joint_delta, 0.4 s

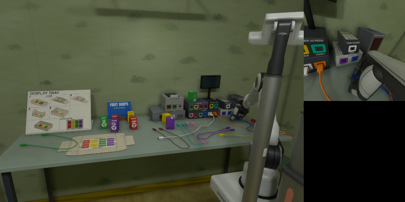R joints 32 26 97 43 21 -30, 724 -298 824, 31 28 -91, 75 -66 6, 1, tips 25 49 155, 26 80 157, 10 63 90, -14 59 81, -31 59 73. Torso joints 344. Base. Camera -563 670 1391, 94 -21 -27, -21 -98 1

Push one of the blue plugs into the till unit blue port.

R482470545519476503499t501506497i501494497m500501500r500502499l501500500
